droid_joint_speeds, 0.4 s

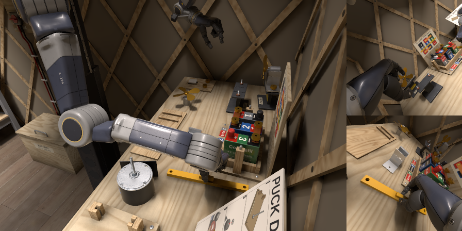R joints 34 30 -40 61 56 -86 -94, 474 -173 29, 0 0 -100, -3 100 0, 0, tips 15 35 124, 17 56 125, 7 43 67, -9 40 59, -21 40 54. L joints 20 99 131 116 -59 -115 -164, 364 346 260, 48 -21 -85, -78 35 -52, 31, tips 15 -15 125, 15 -78 125, 6 -43 74, -10 -41 66, -22 -39 59. Torso joints 711. Base. Camera 579 -625 574, -34 75 -57, 92 38 -5

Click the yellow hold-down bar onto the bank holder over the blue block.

[0.04, 0.09, 0.07, 0.49, 0.03, -0.39, 0.41, 1.00, 0.000, 0.000, 0.000, 0.000, 0.000, 0.000, 0.000, 0.003, -0.006, -0.001, 0.002, -0.002, -0.001, 0.004, -0.006, 0.00, 0.00, 0.00, 0.00, 0.00, 0.00, 0.00, 0.68, 0.000, 0.000, 0.000, 0.000, 0.000, 0.000, 0.000, 0.000, 0.000, 0.000, 0.000, 0.000, 0.000, 0.000, 0.000, 0.000, 0.000, 0.000, 0.000]
